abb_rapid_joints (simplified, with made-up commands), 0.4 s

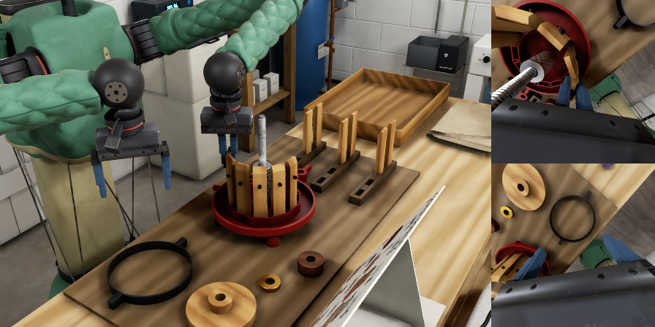R joints 107 55 -92 102 -78 99 -96, 767 -325 1095, 0 0 -100, -59 -81 0, 110. L joints 113 21 -105 98 110 -81 19, 750 -55 1035, 0 0 -100, -80 -60 0, 11. Torso joints 572. Camera 1528 -812 1629, -60 63 -49, 73 68 -3
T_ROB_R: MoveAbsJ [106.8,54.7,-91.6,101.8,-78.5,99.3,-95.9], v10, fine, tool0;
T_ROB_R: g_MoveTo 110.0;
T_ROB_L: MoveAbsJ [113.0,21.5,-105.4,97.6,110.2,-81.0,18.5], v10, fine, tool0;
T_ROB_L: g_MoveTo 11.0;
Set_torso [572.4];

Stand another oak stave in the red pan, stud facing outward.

T_ROB_R: MoveAbsJ [106.7,54.7,-91.7,101.8,-78.5,99.3,-95.8], v10, fine, tool0;
T_ROB_L: MoveAbsJ [113.1,21.4,-105.6,97.7,110.2,-80.9,18.6], v10, fine, tool0;
T_ROB_L: g_MoveTo 27.0;
Set_torso [573.3];
